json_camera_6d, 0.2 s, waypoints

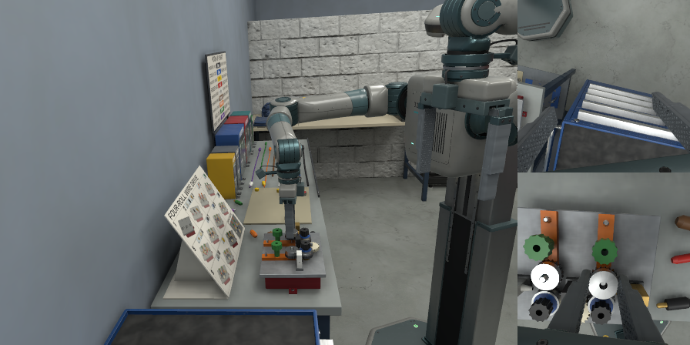R 99 182 1180, 6 94 33, 16 -33 93, 36. L 327 9 640, 6 94 33, 30 30 -90, 128. Base. Camera 684, -5 -94 -33
{"right": {"position": [0.099, 0.182, 1.180], "rotation": [-0.985, 0.000, 0.170, 0.160, -0.333, 0.929], "gripper": 0.036}, "left": {"position": [0.327, 0.009, 0.640], "rotation": [0.951, -0.150, 0.271, 0.305, 0.298, -0.905], "gripper": 0.128}, "base": [0.000, 0.000, 0.000]}

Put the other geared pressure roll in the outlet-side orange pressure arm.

{"right": {"position": [0.100, 0.188, 1.182], "rotation": [-0.985, 0.000, 0.170, 0.160, -0.335, 0.928], "gripper": 0.000}, "left": {"position": [0.327, 0.009, 0.640], "rotation": [0.951, -0.149, 0.272, 0.305, 0.297, -0.905], "gripper": 0.128}, "base": [0.000, 0.000, 0.000]}
